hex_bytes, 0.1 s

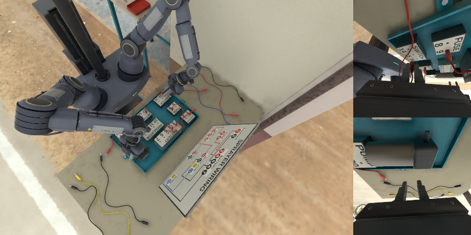R -187 855 141, -29 88 -38, 79 0 -61, 26. L -22 860 497, -65 73 -20, 29 0 -96, 10. Base. Camera 946, 5 93 38, 100 -5 0

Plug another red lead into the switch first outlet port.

800800800800800800C32800800800800800800FFA800800800
